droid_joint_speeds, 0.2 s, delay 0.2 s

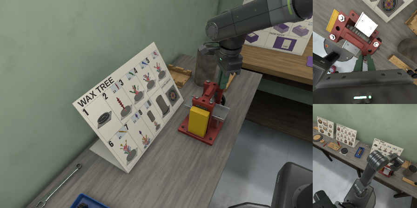R joints 23 29 92 0 59 115, 444 -235 179, -1 1 -100, 66 -75 -1, 12. Torso joints 454. Camera 326 355 626, 42 -59 -69, -84 -54 -5

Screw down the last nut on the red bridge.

[0.00, 0.00, -0.01, 0.01, 0.03, 0.00, 0.75, 0.000]
